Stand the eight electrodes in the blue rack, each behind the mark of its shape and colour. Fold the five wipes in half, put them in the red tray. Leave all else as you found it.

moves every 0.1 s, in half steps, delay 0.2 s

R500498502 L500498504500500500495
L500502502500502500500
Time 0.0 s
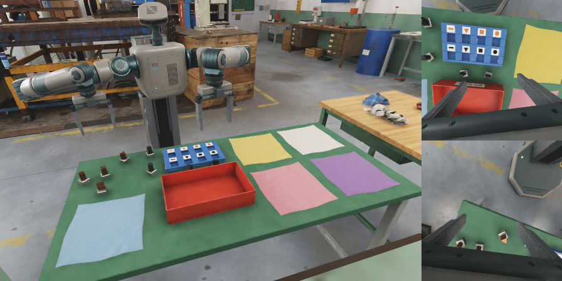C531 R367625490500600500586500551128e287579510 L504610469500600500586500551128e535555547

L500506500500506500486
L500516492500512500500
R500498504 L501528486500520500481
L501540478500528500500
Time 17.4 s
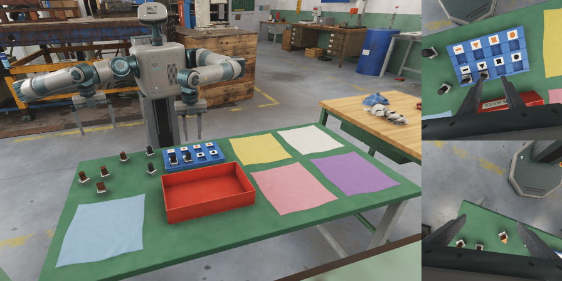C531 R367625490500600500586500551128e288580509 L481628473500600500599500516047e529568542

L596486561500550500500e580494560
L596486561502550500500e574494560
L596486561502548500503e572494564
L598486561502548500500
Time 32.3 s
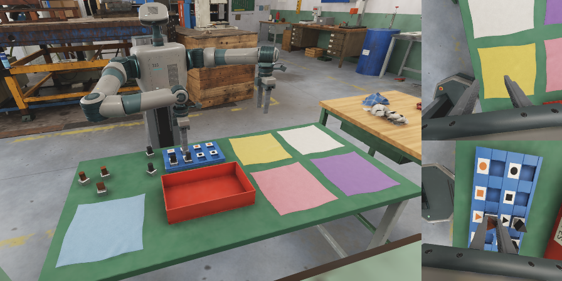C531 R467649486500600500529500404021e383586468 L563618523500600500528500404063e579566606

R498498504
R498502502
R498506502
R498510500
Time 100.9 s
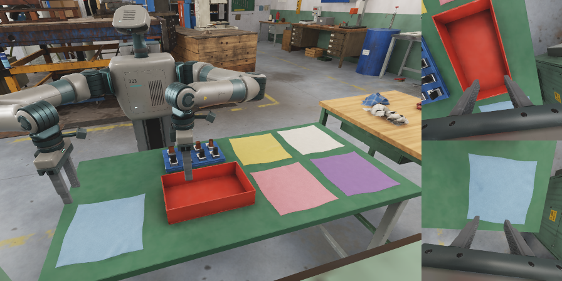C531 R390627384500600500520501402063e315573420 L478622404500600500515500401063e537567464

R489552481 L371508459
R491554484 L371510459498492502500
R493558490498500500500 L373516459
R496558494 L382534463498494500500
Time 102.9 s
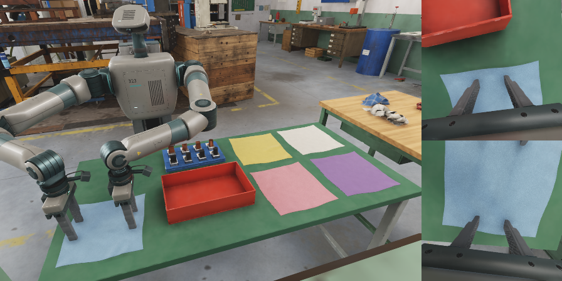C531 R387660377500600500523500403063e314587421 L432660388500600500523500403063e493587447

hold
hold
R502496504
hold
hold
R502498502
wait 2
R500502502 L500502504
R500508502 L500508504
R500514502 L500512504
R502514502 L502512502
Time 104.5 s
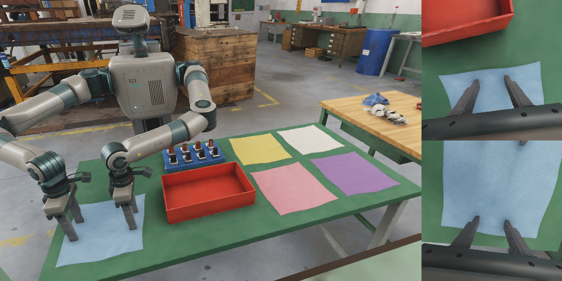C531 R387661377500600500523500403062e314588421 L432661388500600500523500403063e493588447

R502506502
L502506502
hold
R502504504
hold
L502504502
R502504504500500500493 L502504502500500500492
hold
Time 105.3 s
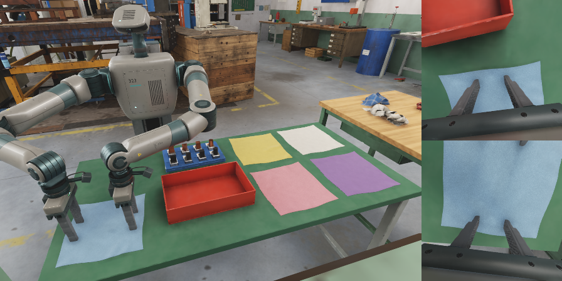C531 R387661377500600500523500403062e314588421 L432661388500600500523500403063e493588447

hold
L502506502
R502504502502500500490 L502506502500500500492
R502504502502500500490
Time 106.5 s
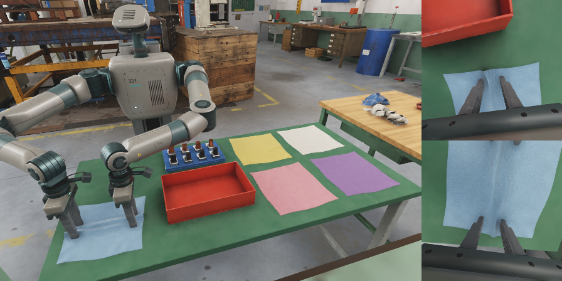C531 R387661377500600500523500403042e314588421 L432661388501600500523500403040e493588447

L502506502
L502506502500500500500
R500504502502500500492 L502506502500500500490
L502506502500500500490
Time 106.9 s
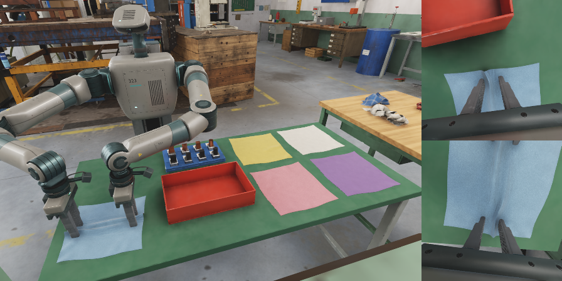C531 R387661377500600499523500403034e314588421 L432661388500600500523500403036e493588447

R500506502
hold
R500506504500500500493 L502506502500500500493
hold
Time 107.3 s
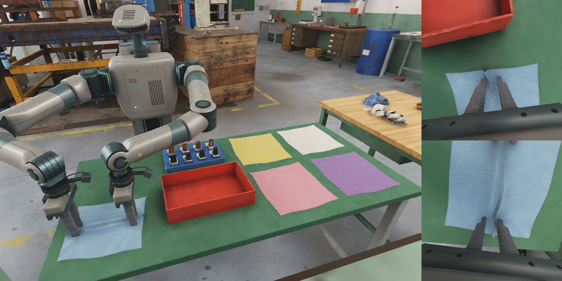C531 R387661377500600500523500403027e314588421 L432661388500600500523500403027e493588447

hold
R500504504
R500504504500500500490 L500504502500500500490
R500506504500500500490 L500506502500500500490
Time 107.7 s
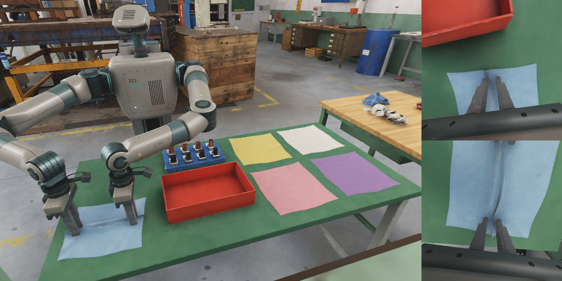C531 R387661377500600500523500403021e314588421 L432661388500600500523500403021e493588447

hold
hold
R500504504502500502495 L502504502500500500494
hold
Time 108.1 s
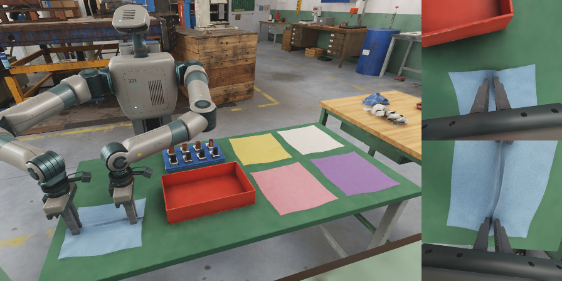C531 R387661377500600499523499403012e314588421 L432661388500600500523500403013e493588447

R500506504 L502506502
hold
hold
hold
L502504500
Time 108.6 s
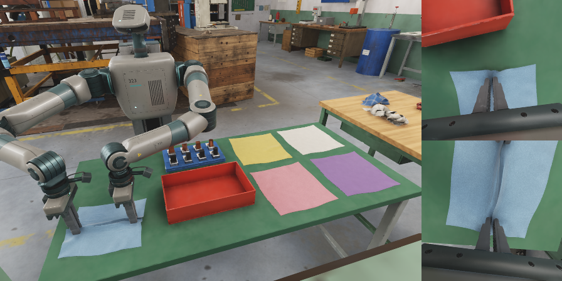C531 R387661377500600500523500403007e314588421 L432661388500600500523500403007e493588447

hold
L502506500
hold
hold
hold
L502504500
hold
hold
L502506500
hold
hold
hold
L502504500
hold
hold
L502506500
hold
hold
hold
L502504500
hold
hold
L502506500
hold
hold
L502504500
hold
hold
L502506500
hold
hold
hold
L502504500
hold
hold
L502506500
hold
hold
L502504500
hold
L502506500
hold
hold
L502504500
hold
hold
L502506500
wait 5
L502504500
R500502504 L502502500
R500500504500500500500 L502498502
R500492504 L502490502
R500482506 L502482502
R500468506500500500495 L502468502500500500495
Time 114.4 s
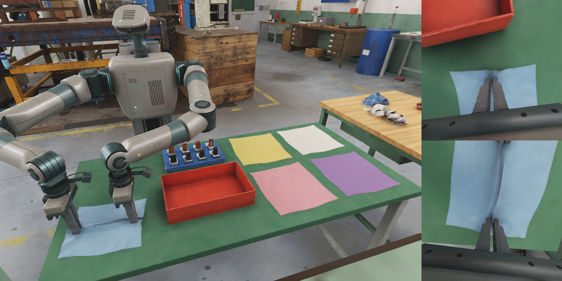C531 R387661377500600500523500403007e315588421 L432661388500600501523500403007e493588447

R500456504 L502458504
R500448504 L502446502
R500442502 L502440502
R502434502 L500432502
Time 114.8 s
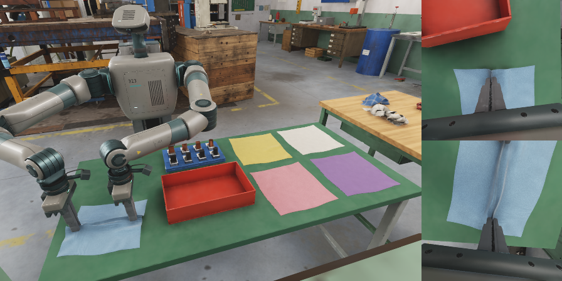C531 R387656377500600500523500403002e314586421 L432657388500600501523500403002e493585447

R502428502502500500500 L500430504
R502426502 L500426504
R502424502 L500424504e498456500
R502424502500498500500e506480496 L500424504500498500500e496454498
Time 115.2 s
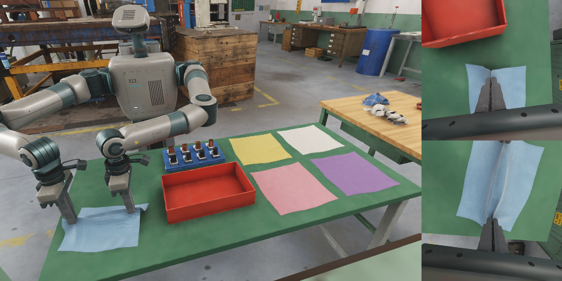C531 R387646377500600500523500403002e314581421 L432646388500600500523500403002e494580446

R502424500500496500500e508464494 L500422504
R502424502500494502500 L500424504500496500500
R502424500 L500424506500496500500
R504424500500496500500 L500424506500496500500
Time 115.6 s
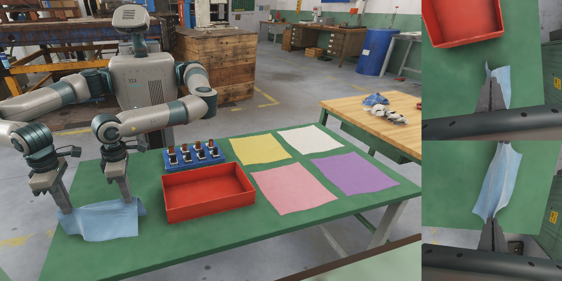C531 R387636377500600500524500403002e314578420 L432636388500600500524500403002e494574446

R504424500500496500500 L500426506500496500500
R504428500500494500500 L498428506500496500500
R502434500 L498434506500496500500
R502442500 L500442506500496500500
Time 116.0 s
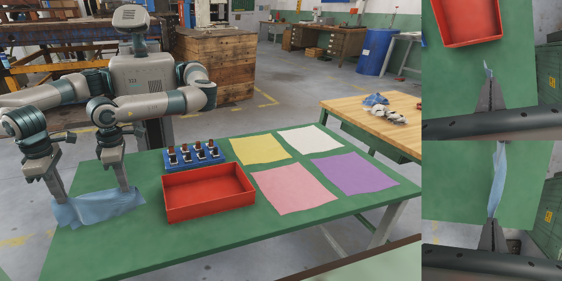C531 R388624377500600500526500403002e315571420 L432624388500600500526500403002e493567446

R502452502500498500500 L500452504
R502464502500498500500e510478497 L500464504500498500500
R502476502e506478500 L500476504
R502486502 L500486504498498500500
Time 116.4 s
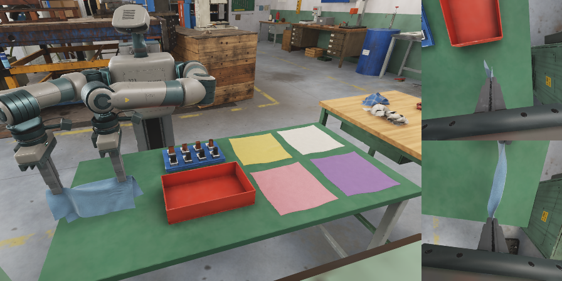C531 R388615376500600500528500404002e317567419 L431615389500600500528500404002e492562447

hold
hold
hold
hold
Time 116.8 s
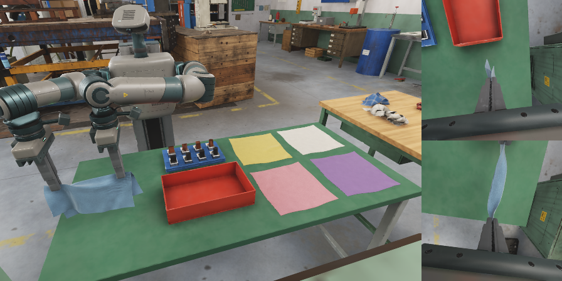C531 R388612376500600500529500404002e317564419 L431612389500600500529500404002e492561447

hold
hold
hold
hold
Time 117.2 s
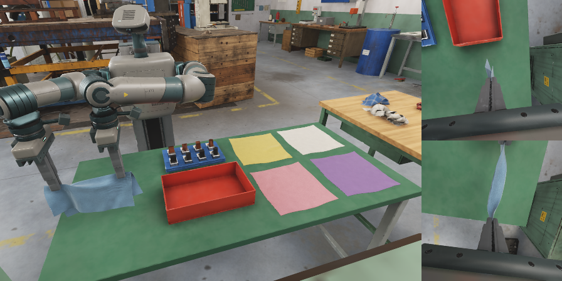C531 R388612376500600500529500404002e317564419 L431612389500600500529500404002e492561447

hold
hold
hold
hold
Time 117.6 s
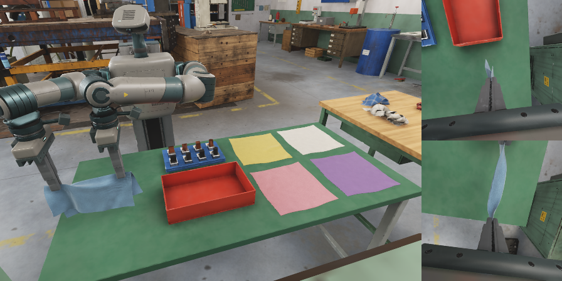C531 R388612376500600500529500404002e317564419 L431612389500600500529500404002e492561447

hold
hold
R506494504 L506494504
R512490505 L512490505
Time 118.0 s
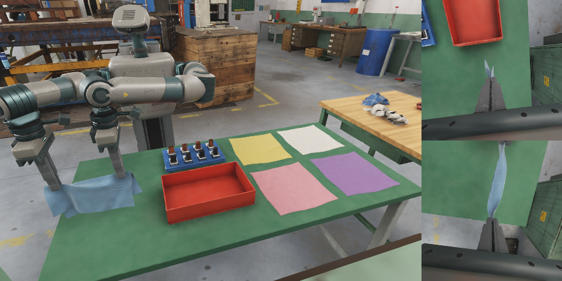C531 R388612376500600500529500404002e317564419 L431612389500600500529500404002e492561447

R525482509 L527482508e516488503
R539476512e531474490 L539476512e528482506
R557468515e543460488 L557468515
R571462518e555456485 L571464520
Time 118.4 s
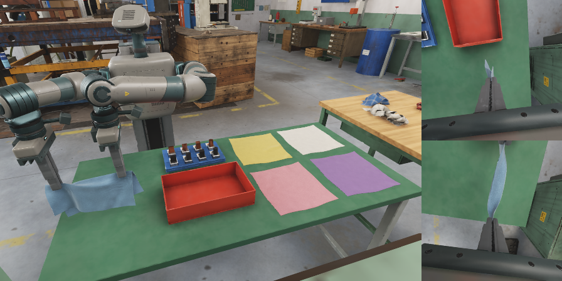C531 R389611376500600501529500404002e318563419 L432611389500600500529500404002e493560447

R587464521 L587464523
R598468524 L600470526e584474529
R608478526 L608480528e588474533
R610486528 L610488528
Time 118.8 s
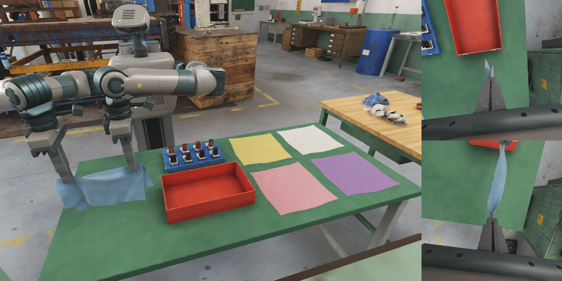C531 R399606379500600500529500404002e325557417 L442606391500600499529499404002e502557450

R612492528 L610492530
R612496528 L612496528
R612498528 L612498528
R612498528 L612498528
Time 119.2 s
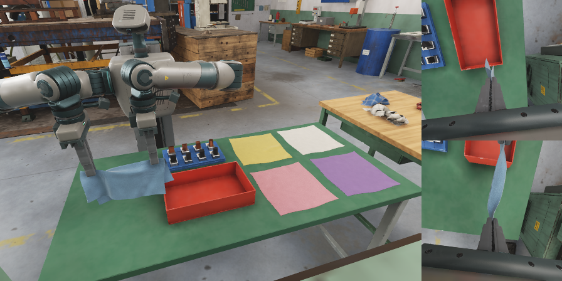C531 R416604383500600500529501404002e339554414 L459604395500600499529499404002e517553456

R612498530 L612498530e579504546
R612498530 L612498530
R612498530 L612498530
R612498528 L610498528
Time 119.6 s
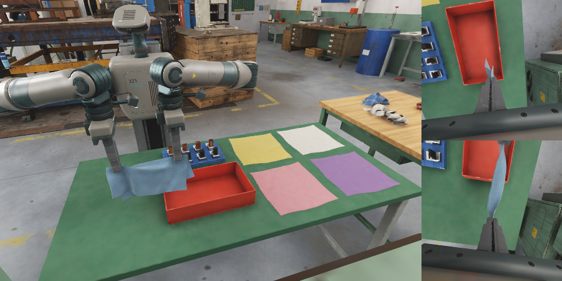C531 R433604387500600501529501404002e354553412 L477604399500600500529500404002e531555463

R610498528 L610498528
R610500526 L610498526
R610500528 L610498528e559500553
R608502526 L608502528e555486557
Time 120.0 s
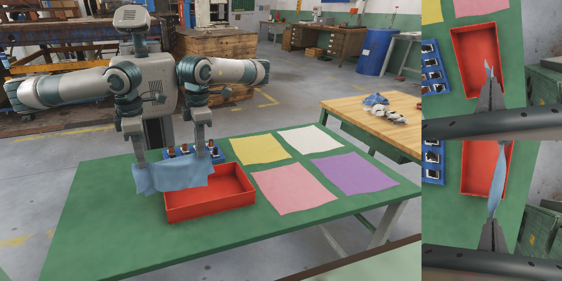C531 R453604391499600501529501404002e375552413 L497604404500600500529500404002e546556473

R598518524 L600516524e549492551
R583536519 L585536519e540510540
R559558511 L559556509e530528526
R534570502 L534570500
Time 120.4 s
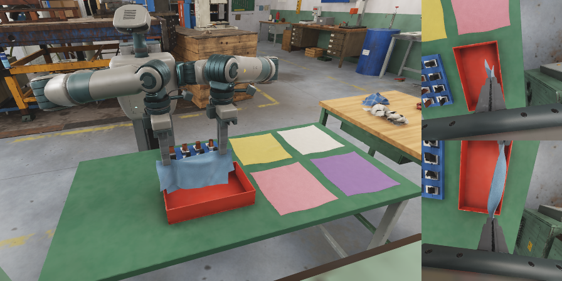C531 R469605395499600501529501404002e387552415 L512605408500600500529500404002e553555480

R514574497 L514572497
R502570496 L504568496
R498560496 L500560498
R498552498 L500552498
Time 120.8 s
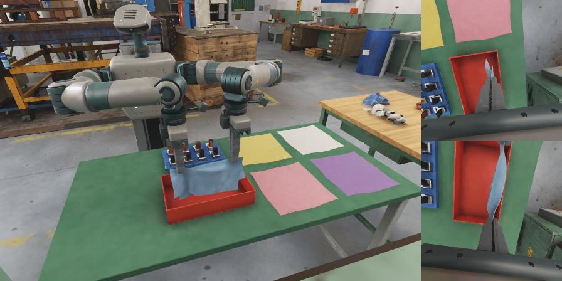C531 R477616396500600500529501404002e394559416 L520616408500600500529500404002e557561484

R500540498 L498542498
R498534498 L498534498
R498522498 L498524498
R498516500 L498514500
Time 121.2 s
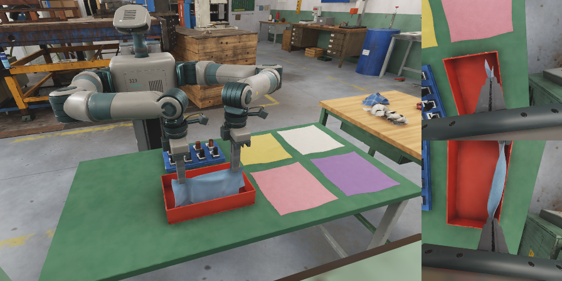C531 R477624395500600500529501404002e394563415 L520624408500600500529500404002e558565484

hold
hold
hold
L496498500
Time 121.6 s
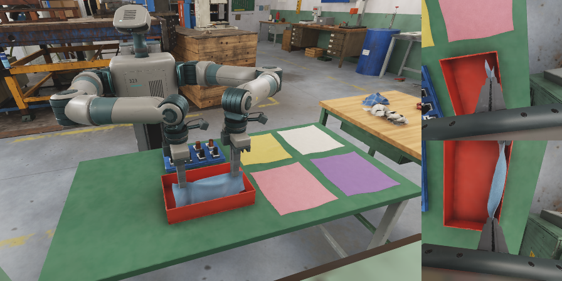C531 R477627395500600500529500404002e394565415 L520627407500600500529500404002e558567484

hold
hold
hold
hold
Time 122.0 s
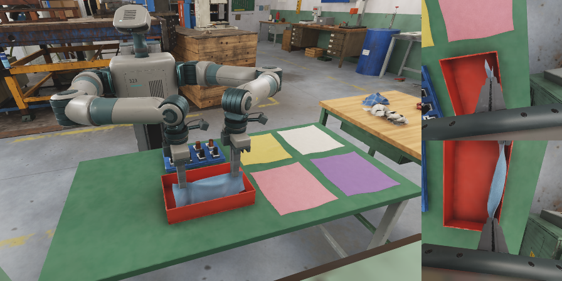C531 R477628395500600500529500404002e394565415 L520627407500600500529500404002e558567484

R494498502 L494498502
hold
R494498500
L496496500
hold
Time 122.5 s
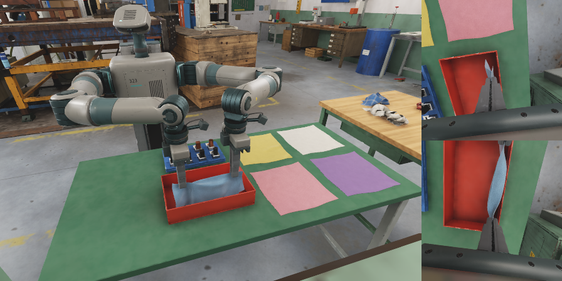C531 R477628395500600500529500404002e394565415 L520628407500600500529500404002e558567484

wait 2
R496498502
L498498502
R496502502 L498502502
R496508504496500498500 L498508504498500500500
R496516506494500498500 L496516508494500498500
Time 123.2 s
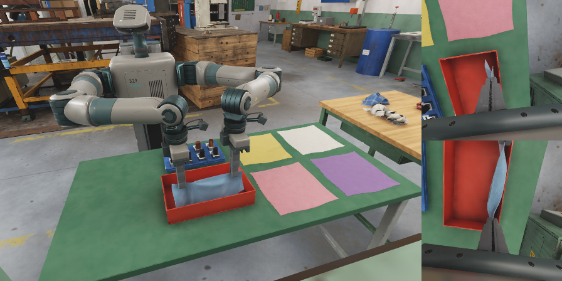C531 R476628395500600500529500404002e393565415 L520627407500600500529500404002e558567483

R495524510490500497500e488506495 L495524512492500498500
R493528518488500497500 L493528518488500497500
R491530525486500495500 L491530525488500497500
R490530529486500495500 L490532529486500495500e524512531
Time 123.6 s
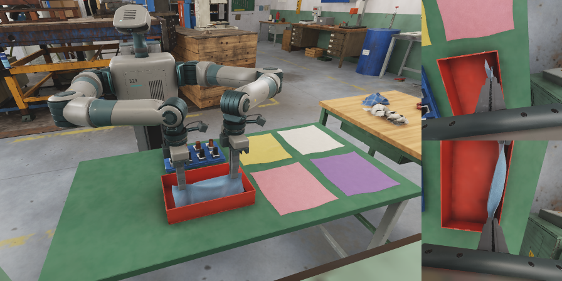C531 R476631396501600496529496404002e391566414 L519631408501600496529496404002e560569486

R490530531486498495500 L488530531486500497500
R488530533486498495500 L488530531484500497500
R488528533486500495500 L488528533486500497500
R488528535488500495500 L488528535486500497500
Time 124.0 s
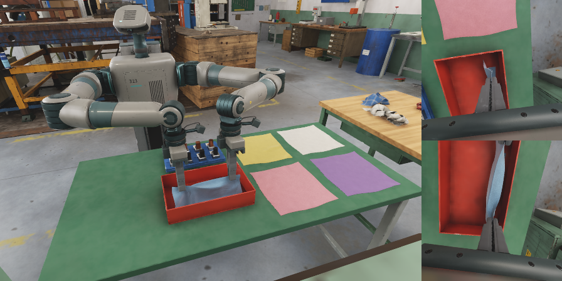C531 R475636399503599489529488405002e388567413 L518636412503599489529489405002e563570490

R488526535488500497500 L488526535486500495500
R488526535488500497500 L488526535486500495500
R488526535486500497500 L486526535486500495500
R488526535486500497500 L488526535486500497500
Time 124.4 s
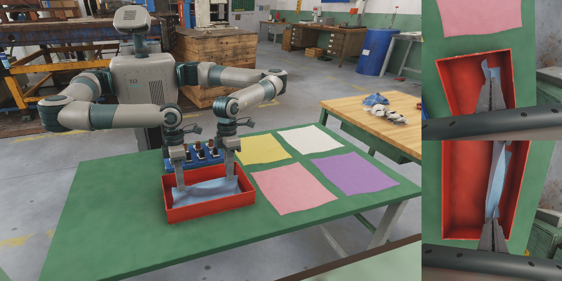C531 R473640405506598481528480406002e384568412 L517640417506598481528480406002e566573495

R488526537486500495500 L488524535486500497500
R488526537486500495500 L488524535486500497500
R488524537486500495500 L488524537486500495500
R486524537486500497500 L486524537486500495500
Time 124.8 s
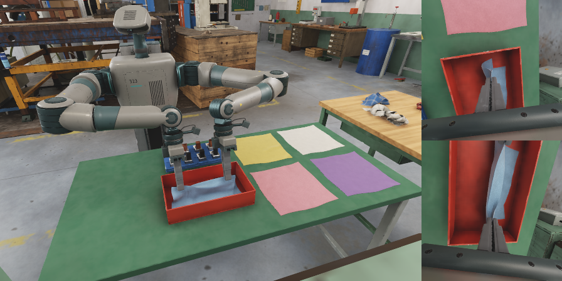C531 R472645410508596474528472408002e383570412 L515645423508596473528472408002e569576500

R486522537486500497500 L486522537486500495500
R488520535488500497500 L488520535488500497500
R490518533488500497500 L488518533488500497500
R490516527490500497500 L492514527490500497500
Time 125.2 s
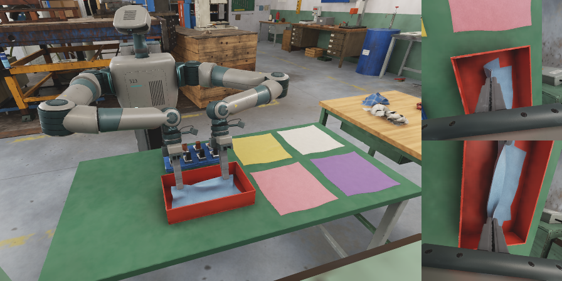C531 R470649416510593465527464411002e384572412 L513649429511593465527464411002e572580505

R491512523492500496500 L491512523492500498500
R493508516494500498500 L493508516494500498500
L495504510
R496502506 L496502506
